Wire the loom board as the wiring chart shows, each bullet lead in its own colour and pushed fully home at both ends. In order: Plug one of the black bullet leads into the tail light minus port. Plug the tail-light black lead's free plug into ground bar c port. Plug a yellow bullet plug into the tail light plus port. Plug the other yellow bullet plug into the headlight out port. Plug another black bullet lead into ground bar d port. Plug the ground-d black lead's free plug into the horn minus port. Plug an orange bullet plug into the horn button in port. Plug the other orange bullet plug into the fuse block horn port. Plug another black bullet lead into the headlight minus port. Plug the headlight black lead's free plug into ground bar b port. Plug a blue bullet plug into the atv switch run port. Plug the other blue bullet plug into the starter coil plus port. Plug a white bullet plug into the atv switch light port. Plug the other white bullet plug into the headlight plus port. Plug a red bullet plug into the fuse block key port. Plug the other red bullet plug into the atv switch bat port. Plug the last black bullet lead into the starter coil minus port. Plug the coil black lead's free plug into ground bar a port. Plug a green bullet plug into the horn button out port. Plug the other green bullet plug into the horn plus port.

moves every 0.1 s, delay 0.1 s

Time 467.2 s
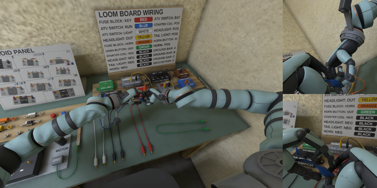C548 R509609335430571486481500598000t513530589i516547592m506538553e615567300 L507604335564571528450567445013t513478605i513443605m505463563e408593267 E484543

hold
hold
hold
hold
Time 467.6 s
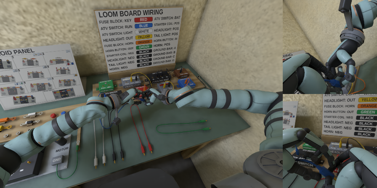C548 R509609335430571486481500598000t513530589i516547592m506538553e615567300 L507604335564571528450567445013t513478605i513443605m505463563e408593267 E484543

Rt505517491i504482486
Lt500498500i500502500
L498498497t500495500i500505500
L497498496
Lt500495500i501505500
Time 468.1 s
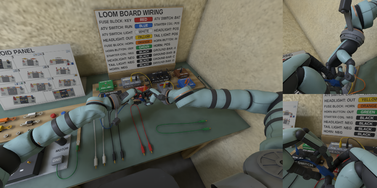C548 R509609335430571486481500598000t513530589i516547591m506538553e615567300 L507604334564571528450567445009t513476605i513445605m505463563e408593267 E484543

Lt500495500i501505500
Lt500495500i501505500
Lt500495500
Lt500498499i500502499
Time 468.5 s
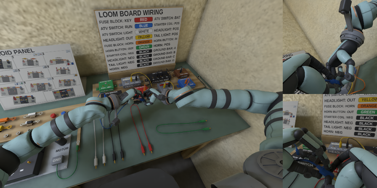C548 R509609335430571486481500598000t513530589i516547591m506538553e615567300 L507603334564571528450567445002t513471605i513449606m505463563e407593266 E484543

Lt500494498i501507498m501500499
Lt501490496i502511496m501500497
Lt501488496i502513496
Lt501488496i502513495m500500497
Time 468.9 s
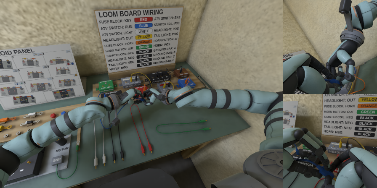C548 R509609335430571486481500598000t513530589i516547591m506538553e615567300 L507603334564571528450567445001t513470604i514450606m505463561e407593266 E484543

Lm500500497
hold
Lm500500497
Rt504514493i503485489
Rt501505498i501494497
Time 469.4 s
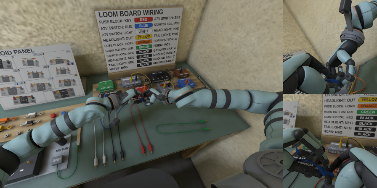C548 R509609335430571486481500598000t513530589i516547591m506538553e615567300 L507603334564571528450567445000t513470604i514451605m506463557e408593266 E484543

Rt500499500i500500501 Lm500500498
Rt500499500i500501500
Rt500499499i500502499
Rt500499500i500502499 Lm500500498
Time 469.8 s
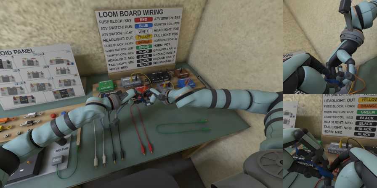C548 R509609335430571486481500598003t513527590i516548592m506538553e615567300 L507604334564571528450567445000t513470604i514451605m506463555e408593266 E484543

Rt500495500i499506499m500500501
Rt500492502i498509500m500499504
Rt501493501i499507500m500500505
Rt501498501i499503500m500500505
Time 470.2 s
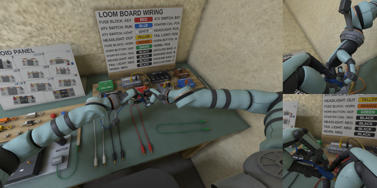C548 R509609335430571486481500598012t513522590i514555592m506537555e615567300 L507604334564571528450567445000t513470604i514451605m506463554e408593266 E484543

Rt501501500m500500505
hold
Rm499499503
Rt500501500
R500498499 L499498499
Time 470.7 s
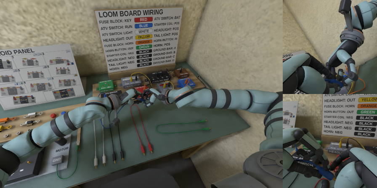C548 R509609335430571486481500598013t514521591i514557592m505537561e615567300 L507604334564571528450567445000t513470604i514451605m506463554e407593266 E484543

R505496502501500499500m500500501 L494492500498498502500
R511493506502500498500 L488484502496495505500
R512487512505500494500 L481482508495492509500
R509482517509500489500 L475483514493490511500
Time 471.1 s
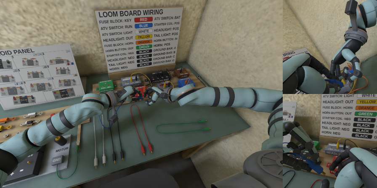C548 R512607338432573488481498598012t514522591i514557592m505537562e616565299 L503600335559576528450562440000t513470604i514451605m506463554e407593266 E484543

R503478521511500486500 L470485520492489512500
R498475524512499486500 L466488524492489512500
R495473526512499486500 L462492528492489513500
R493472526512500486500 L461495531492489513500
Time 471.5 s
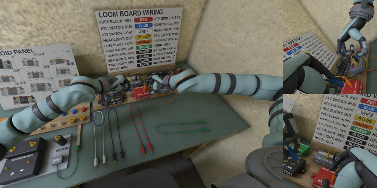C548 R514598348448586501478486597012t514522591i514557592m505537562e613556303 L489595345539588527451545425000t513470604i514451605m506463554e403583271 E484543

R491472525512500486500 L461497532492489512500
R489473523511500486500 L460500533492489513500
R489476520511500486500 L461504534492489513500
R490480517512500486500 L462507533492489512500
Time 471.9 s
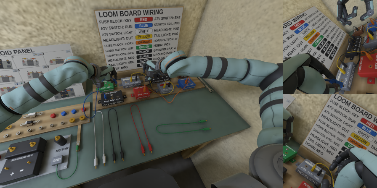C548 R510587360468593516473475593012t514522591i514557592m505537562e605551311 L471596360518596519458525413000t513470604i514451605m506463554e403570276 E484543

R492484512512500486500 L465511531492488513500
R494489507512499487500 L468515529492489513500
R497494503508500492500 L472520526493490512500
R499496500503500497500 L477525522495492510500
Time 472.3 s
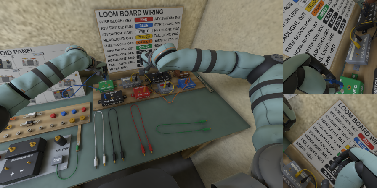C548 R508582366486594531467466588012t514522591i514557592m505537562e596548316 L455602373498600508470507405000t513470604i514451605m506463554e411563283 E484543

L484528515497495506500
L490528508
R500499498 L495518503
L499506499501500501500
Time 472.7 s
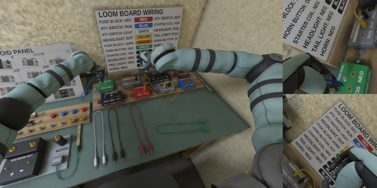C548 R508581366487594532466465587012t514522591i514557592m505537562e595548316 L448614379491600502476500403000t513470604i514451605m506463554e420565286 E484543

L500500498
hold
hold
hold
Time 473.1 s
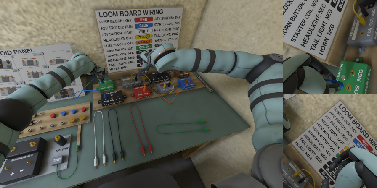C548 R508581366487594532466465587012t514522591i514557592m505537562e595548316 L448615380490599503476501403000t513470604i514451605m506463554e421566287 E484543

hold
L501498498
hold
hold
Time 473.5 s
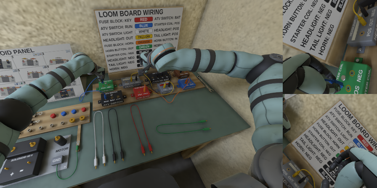C548 R508581366487594532466465588012t514522591i514557592m505537562e595548316 L448615380490599503475501403000t513470604i514451605m506463554e421566287 E484543

hold
hold
hold
hold
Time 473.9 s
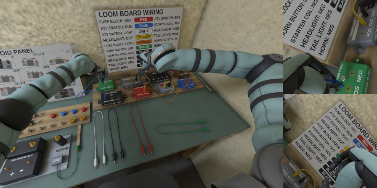C548 R508581366487594532466465587012t514522591i514557592m505537562e595548316 L448615380490599503475501403000t513470604i514451605m506463554e421566287 E484543

hold
hold
L499503496
L498507495
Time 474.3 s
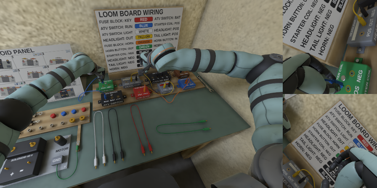C548 R508581366487594532466465587012t514522591i514557592m505537562e595548316 L448615380490599503475501403000t513470604i514451605m506463554e421566287 E484543

L498506496
L499504498
L500503498
L500503498
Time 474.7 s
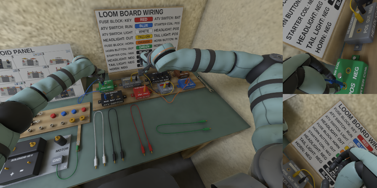C548 R508581366487594532466465588012t514522591i514557592m505537562e595548316 L448618379490599503475501403000t513470604i514451605m506463554e421568286 E484543

L500503498
L500504498
hold
hold
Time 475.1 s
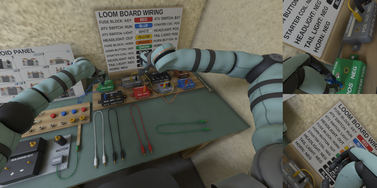C548 R508581366487594532466465587012t514522591i514557592m505537562e595548317 L448619379490599503475501403000t513470604i514451605m506463553e421569286 E484543

hold
L497501500t502484494i502516494m500499499
L496501501t502483493i502517493
L497502500
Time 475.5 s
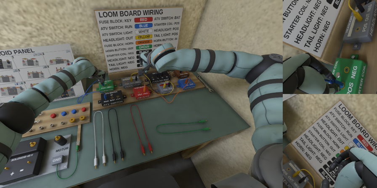C548 R508582366487594532466465588012t514522591i514557592m505537562e595548317 L447619380490599503475501403000t513470604i514451605m506462553e421569286 E484543

L498503499
hold
hold
hold
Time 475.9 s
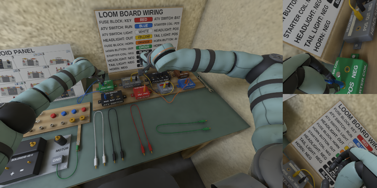C548 R508581366487594532466465587012t514522591i514557592m505537562e595548317 L447620380490599503475501403000t512470604i513452605m506462553e422569287 E484543

L499504499t503480492i504520491
L499507499t504471486i506528485
L498509498t504470485i506529484
L498511498
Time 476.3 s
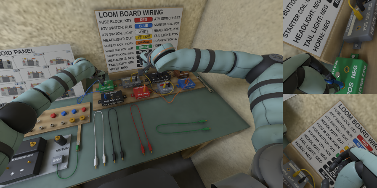C548 R508581366487594532466465587012t514522591i514557592m505537562e595548317 L447621380490599504475501403000t512469604i513452605m506462552e422569287 E484543

L498510498
L498507498
L498502499
L499497499
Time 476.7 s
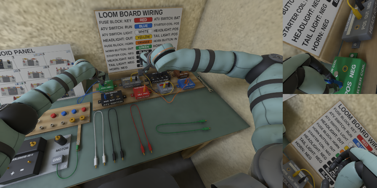C548 R508581366487594532466465587012t514522591i514557592m505537562e595548317 L447622380490599504475501403000t511469604i514452605m506462552e422570287 E484543

L499496499
L499496499
Lt505469484i506529483
L499496498
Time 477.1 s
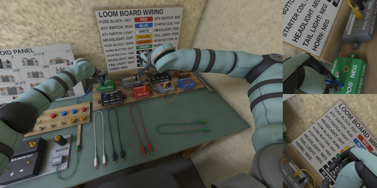C548 R508581366487594532466465588012t514522591i514557592m505537562e595548316 L448621380490599503475500403000t512470604i514453605m506462553e422569286 E484543

hold
hold
R498499495499493498500e504496498
R496501491498485496500t501503499i501497499m500500499e505494497 Lt504477490i504521490m500501502
R494503486498483496500t500501500i500499500m501500500 Lt502494497i501505497m500500504
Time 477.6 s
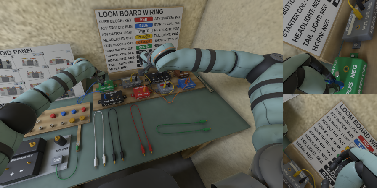C548 R508582365487594531462466586012t514522591i514557592m505537562e596547316 L447621380490599503475501403000t512470604i514453605m506462553e422569286 E484543

R492505480498483496500t501504498i501496498m500500499 Lt501507500i499493500m500501508
R489507474498482496500t500499500i500501500m500500501 Lt501509500i499491500m500501506
R486509469498482496500t500499500 L500496498t500509500i499490500m500500505
R484511465498483496500 L500493498t500505500i499495500m499500504
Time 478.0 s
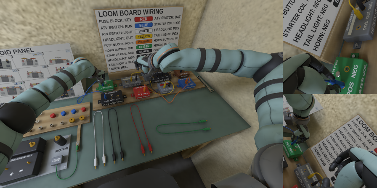C548 R504584357486596525439472574008t515525590i515554590m505537562e598546314 L447620380490599503475501403006t513474604i513448605m506463559e422569286 E484543

R483514461497483496500 L500487498t500501500i500499500
R482515458497483496500 L500482498m500500502
R481516456498483496500 L500478498
R480517455498483496500 L500474498e498486502
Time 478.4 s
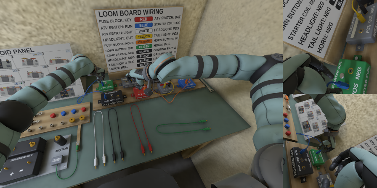C548 R497591341486597518420478556011t514523590i515556591m505537563e596548316 L447615380490599503475501403013t513479604i513443605m505463562e421567286 E484543

R480517455498483496500 L499474498e498485502
R480517455498484496500 L500484498
R480518455497484496500 L500494498
R480518456497484497500
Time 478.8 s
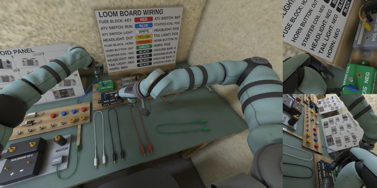C548 R489599321489599513407485534011t514523590i515556591m505537563e588553320 L447607380490599503475501403013t513478604i513443605m506463563e419562287 E484543

R480519456498483497500
R481520457498483496500
R481520458498483496500
R482520460498483496500e467510504
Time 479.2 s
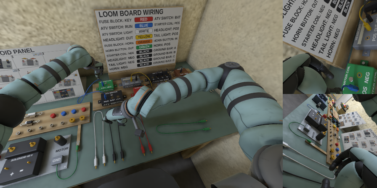C548 R480608302492599507401491510011t514523590i515556591m505537563e576560323 L447607380490599503475501403013t513478604i513443605m506463563e419562287 E484543

R484520463498483496500
R486520468498483496500
R488520473498483496500
R491521478498488497500
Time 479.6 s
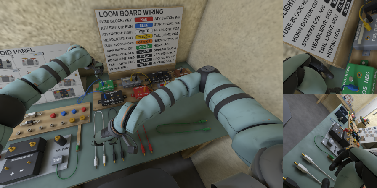C548 R473618286497600503401498484011t514523590i515556591m505537563e561564324 L447606380490599503475501403013t513478604i513443605m506463563e419562287 E484543

R493522483499493499500
R497514489
hold
R501499499
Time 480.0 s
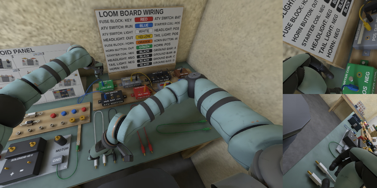C548 R470627279500600501404500472011t514523590i515556591m505537563e554570322 L447607380490599503475501403013t513478604i513443605m506463563e419562287 E484543

hold
hold
hold
R500509496
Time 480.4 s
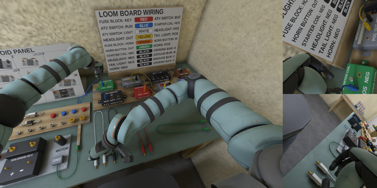C548 R470627279500600501404500472011t514523590i515556591m505537563e554570322 L447607380490599503475501403013t513478604i513443605m506463563e419562287 E484543

R500519493
R500519494499500500500
R500514496
R500510498
